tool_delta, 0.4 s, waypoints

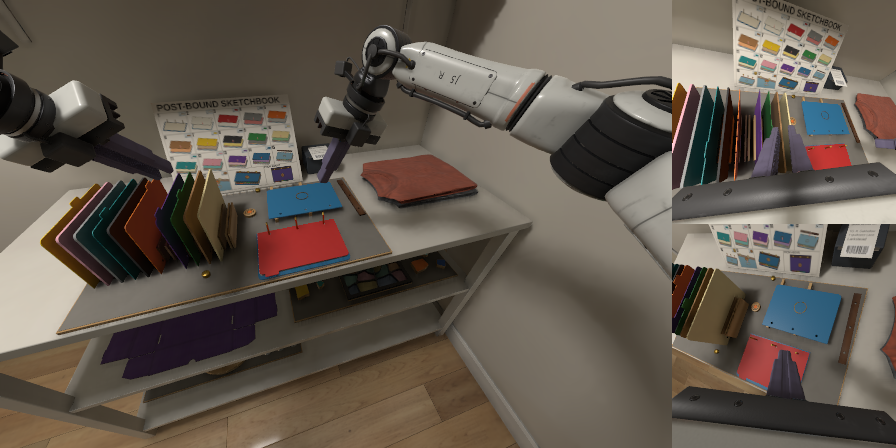R -29 261 471, -41 89 17, 85 31 44, 0. L -344 206 398, 13 75 65, 88 -39 27, 16. Base. Camera 438, 0 66 75, 100 0 0

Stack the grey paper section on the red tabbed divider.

R500500500500500500501 L509363468534463515500 B500500500
